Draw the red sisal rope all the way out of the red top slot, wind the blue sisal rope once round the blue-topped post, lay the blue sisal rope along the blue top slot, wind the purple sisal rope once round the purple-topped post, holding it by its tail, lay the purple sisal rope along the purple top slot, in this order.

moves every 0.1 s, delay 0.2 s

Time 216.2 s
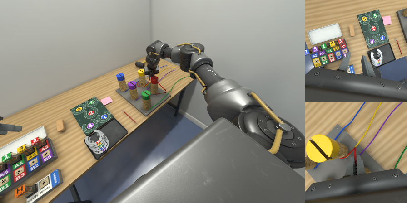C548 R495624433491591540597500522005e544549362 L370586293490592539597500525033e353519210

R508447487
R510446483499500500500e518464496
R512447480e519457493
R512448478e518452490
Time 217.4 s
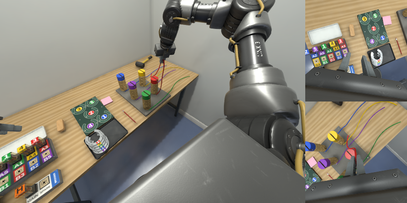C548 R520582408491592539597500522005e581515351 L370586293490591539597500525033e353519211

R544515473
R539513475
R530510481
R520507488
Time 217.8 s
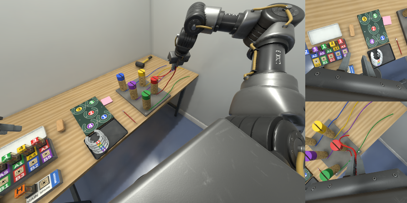C548 R538588396491592538597500522005e600523344 L370586293490591539597500525033e353519211

R509503494
R503501498
L499500500
R500499500499500500500
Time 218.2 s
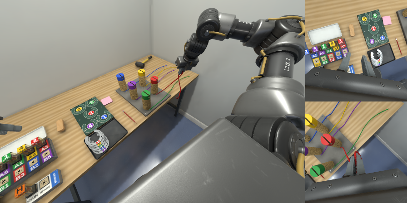C548 R545590392491592538597500522005e605526342 L370586293490591539597500525033e353519211

hold
hold
hold
hold
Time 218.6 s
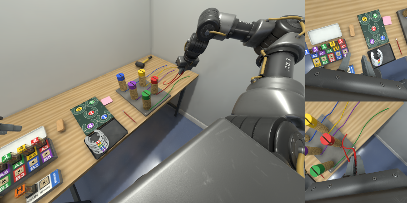C548 R545590392491593537597500522005e605526342 L370586293490591539597500525033e353519211

hold
hold
hold
hold
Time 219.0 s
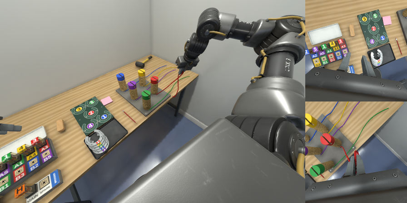C548 R545590392491593537597500522005e605526342 L370586293490591539597500525033e353519211

hold
hold
hold
hold
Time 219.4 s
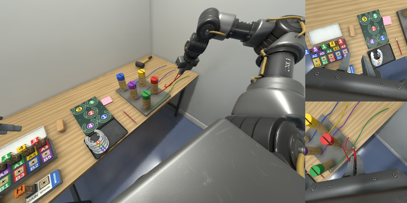C548 R545590392491593537597500522005e605526342 L370586293490591539597500525033e353519211

hold
hold
hold
hold
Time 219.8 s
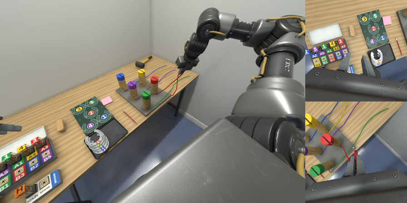C548 R545590392491593537597500522005e605526342 L370586293490591539597500525033e353519211

hold
hold
hold
hold
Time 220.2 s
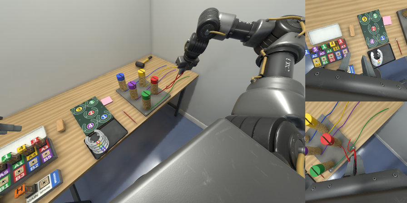C548 R545590392491593537597500522005e605526342 L370586293490591539597500525033e353519211

hold
R502501511502501500500e498496500
R503502525504502500500e495498503
R504503542505504500500e490500507
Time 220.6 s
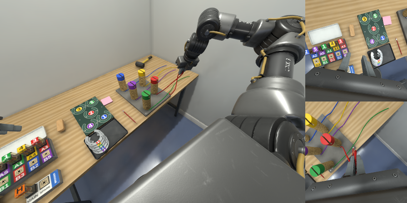C548 R545591393492592537598500522005e605526342 L370586293490591539597500525033e353519211

R505505552507505501500e488503509
R506506559508505501500
R507507561509505501500
R508511561509506500500
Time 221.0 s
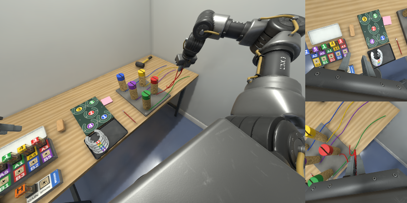C548 R547592409493590544599499517005e600526345 L370586293490591539597500525033e353519211

R509517559510506500500e481517515
R510524555510506501500
R512530551510506501500
R513536546510506501500
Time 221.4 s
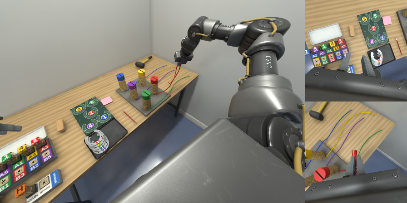C548 R550597433497584554600498509005e592531351 L370586293490591539597500525033e353519211

R513542541509506501500
R513546536509506501500
R513548533509506501500
R513549530508505501500
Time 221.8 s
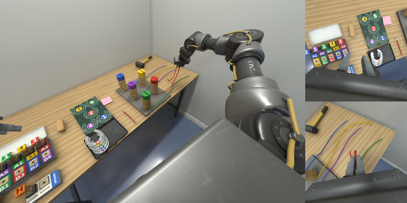C548 R555612450500577563600499501005e585542356 L370586293490591539597500525033e353519211

R512549526507504501500
R510547519506503500500
R507546513504502500500
R504544507
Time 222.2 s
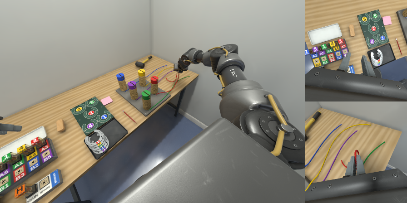C548 R560631462504571570600500494005e575558359 L370586293490591539597500525033e353519211

R503542504
R502534502
R501524501
R500513500
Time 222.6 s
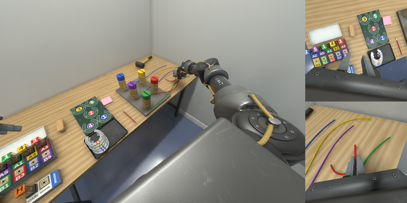C548 R562649465505569572600500493005e566573359 L370586293490591539597500525033e353519211

hold
hold
hold
hold
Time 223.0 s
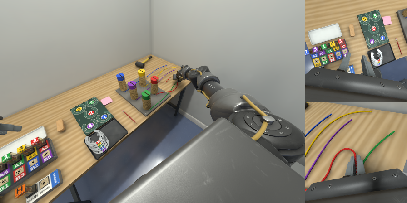C548 R562653465505569572600500493005e563577359 L370586293490591539597500525033e353519211

hold
R501500500500500500519
hold
hold
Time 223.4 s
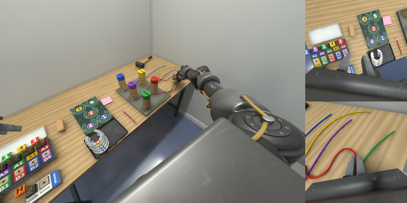C548 R562653465505569572600500493005e563577359 L370586293490591539597500525033e353519211

hold
R500498498
R499491492
R499482483500500500503
